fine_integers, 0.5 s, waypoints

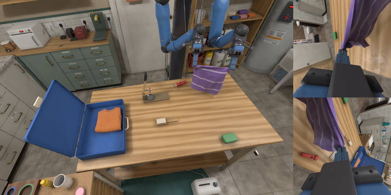R 448 -70 269, 66 -25 -71, 64 -30 71, 3. L 538 138 270, 63 -32 -70, -65 27 -71, 2. Base. Camera 1171 -445 837, -66 2 -75, 13 99 -8
44761,-6960,26946,20486,13320,6027,349,53794,13831,27017,-14158,21734,-9388,190,0,0,0

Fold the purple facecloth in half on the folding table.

44715,-7029,26860,20489,13304,5941,298,53785,13971,26984,-14199,21684,-9362,57,0,-10,-2
